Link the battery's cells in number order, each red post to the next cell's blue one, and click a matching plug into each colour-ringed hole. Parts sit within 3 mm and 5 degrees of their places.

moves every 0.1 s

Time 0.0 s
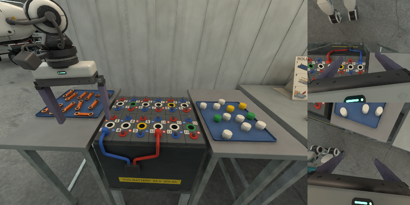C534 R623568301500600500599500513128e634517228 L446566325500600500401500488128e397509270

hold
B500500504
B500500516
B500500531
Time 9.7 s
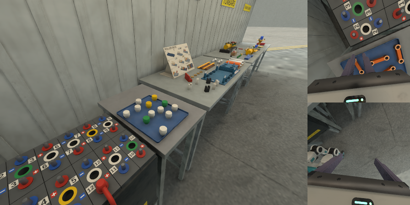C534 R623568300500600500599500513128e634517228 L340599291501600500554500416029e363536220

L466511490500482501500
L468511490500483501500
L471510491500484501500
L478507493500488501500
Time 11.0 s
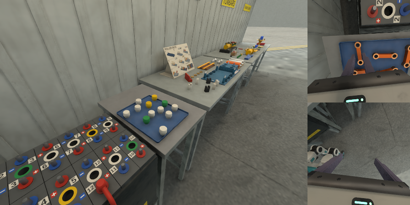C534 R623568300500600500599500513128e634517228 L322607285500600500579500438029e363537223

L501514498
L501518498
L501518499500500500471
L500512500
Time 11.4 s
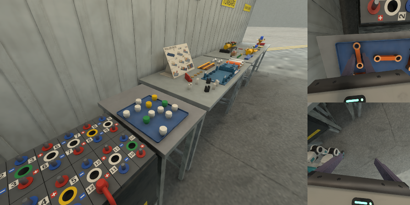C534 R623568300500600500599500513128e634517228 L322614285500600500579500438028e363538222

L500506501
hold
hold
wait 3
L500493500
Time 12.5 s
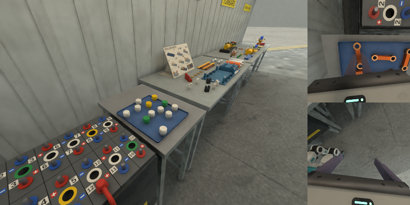C534 R623568300500600500599500513128e634517228 L323606285500600500584500445017e363537220

L521481498500483500500
L526487498500482500500
L528492497500482499500
L529497497500482499500
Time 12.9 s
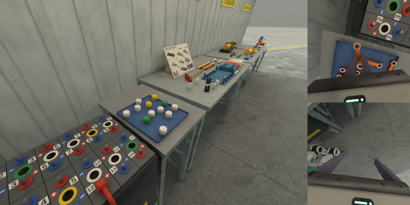C534 R623568300500600500599500512128e634517228 L334600283499600500595501469017e363539214

L530499497500482499500
L530500497500483499500
L529499497500483499500
L529500497500482499500
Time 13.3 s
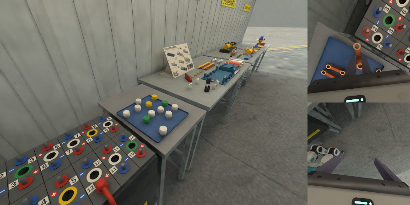C534 R623568300500600500599500512128e634517228 L347600282500600501600500495017e363541209

L529500497500482500500
L529500497499482500500
L530499497499482499500
L530500497500482499500
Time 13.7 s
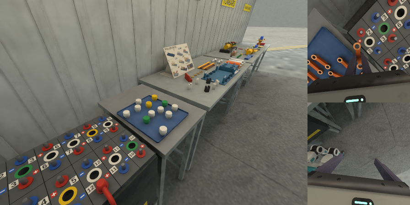C534 R623568300500600500599500512128e634517228 L359600281499600500598501522017e363542206

L529500497500482499500
L529499497500482499500
L529499497500482500500e500503499
L529500497500482500500e500503500
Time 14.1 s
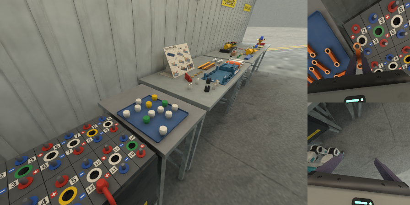C534 R623568300500600500599500513128e634517228 L372599279499600500588501547017e363543205

L529500497500483499500
L528499498500484499500
L525500498500485499500
L519500498500488500500
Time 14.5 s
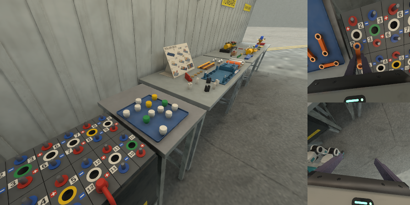C534 R623567300500600500599500512128e634517228 L384599278500600500574500567017e363542206

L513501498500492500500
L506503499
L502505500
L500504500
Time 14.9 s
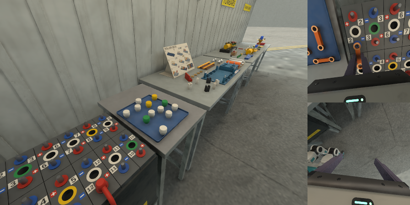C534 R623567300500600500599500512128e634517228 L387600278500600500569500572017e363542207

hold
hold
hold
L500502500500499500500
L500505500
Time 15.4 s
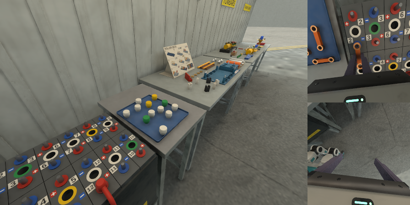C534 R623567300500600500599500512128e634517228 L387601278500600500569500573017e363542207

L500511499
L500516499
L500517499
L500514500500500500512
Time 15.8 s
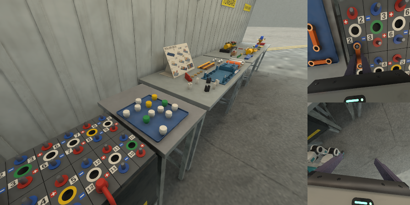C534 R623567300500600500599500512128e634517228 L388607277500600500569500573017e363543206

L500508500
hold
hold
hold
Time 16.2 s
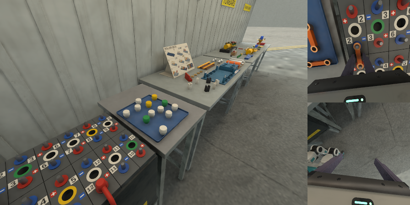C534 R623567300500600500599500512128e634517228 L388609277500600500569500573029e363543206

hold
hold
hold
L500490500
L497480498
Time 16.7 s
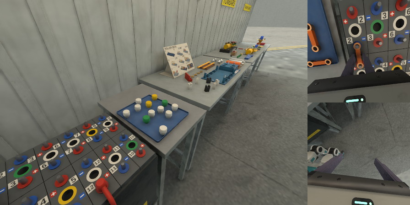C534 R623567300500600500599500513128e634517228 L387606277500600500569500573029e363543206

L486478489
L473482477500501500500
L464489468
L460495465500501500500e511517464
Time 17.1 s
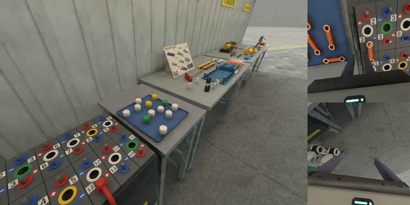C534 R623567300500600500599500512128e634517228 L375600267500600501569499572029e365546195

L458499464e513517465
L458501464499501501500e513508468
L458501463499502501500e513495469
L457501463e513486470
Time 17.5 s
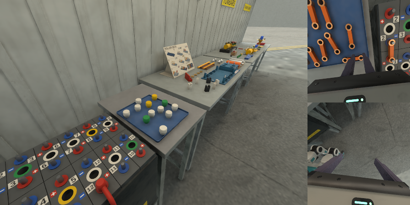C534 R623567300500600500599500513128e634517228 L357600251501600500571499571029e371550181

L457500463e512482475
L457499464500501501500
L458499464500502501500
L458500464
